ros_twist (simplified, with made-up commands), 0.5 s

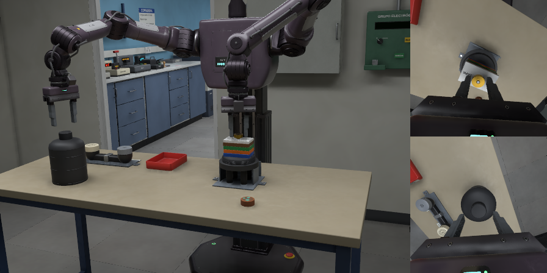R 584 -457 214, 1 0 -100, 94 -34 0, 65. L 423 120 168, 1 0 -100, -35 94 0, 36. Base. Camera 1795 584 501, -90 -38 -23, -38 92 -3

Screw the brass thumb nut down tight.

right_twist: {linear: {x: 0.000, y: 0.000, z: 0.000}, angular: {x: 0.00, y: 0.00, z: 0.00}}
right_gripper: {position: 0.065}
left_twist: {linear: {x: 0.002, y: 0.000, z: 0.001}, angular: {x: 0.00, y: 0.02, z: 0.54}}
left_gripper: {position: 0.036}
cmd_vel: {linear: {x: 0.000, y: 0.000}, angular: {z: 0.000}}
